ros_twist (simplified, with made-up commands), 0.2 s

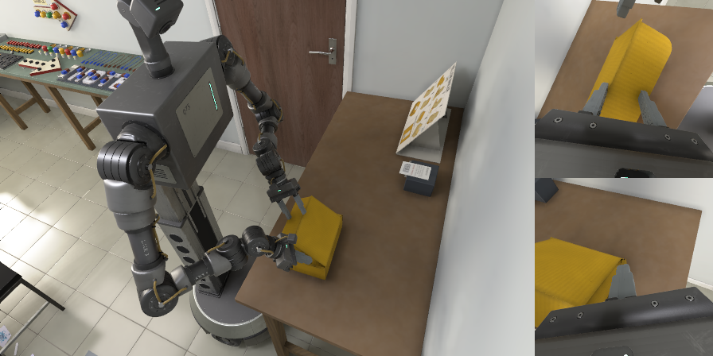R 455 -144 933, 69 24 -68, 41 -91 9, 0. L 373 20 950, 53 -41 -74, -84 -16 -51, 54. Base. Camera 622 -677 1944, -30 62 -73, 94 30 -13

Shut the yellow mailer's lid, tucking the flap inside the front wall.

right_twist: {linear: {x: 0.108, y: 0.094, z: -0.043}, angular: {x: -0.26, y: 0.55, z: 0.40}}
right_gripper: {position: 0.000}
left_twist: {linear: {x: 0.000, y: 0.000, z: 0.000}, angular: {x: 0.00, y: 0.00, z: 0.00}}
left_gripper: {position: 0.054}
cmd_vel: {linear: {x: 0.000, y: 0.000}, angular: {z: 0.00}}
